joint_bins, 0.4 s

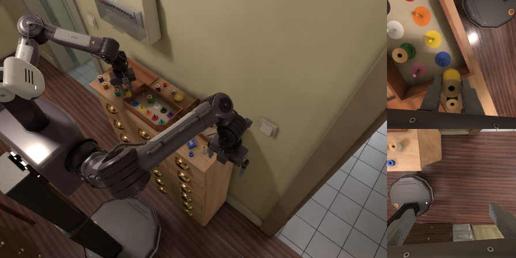R joints 7 140 -15 96 -78 49 91, 348 -530 279, 0 0 -100, 0 -100 0, 110. L joints 121 27 -119 101 -71 24 -143, 483 119 110, -1 0 -100, -83 55 1, 27. Torso joints 883. Base. Camera -35 -699 1087, 44 35 -83, 59 -81 -2

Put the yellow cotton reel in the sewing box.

129 128 129 129 128 128 129 255 117 94 133 107 135 129 119 53 128 128 128 128
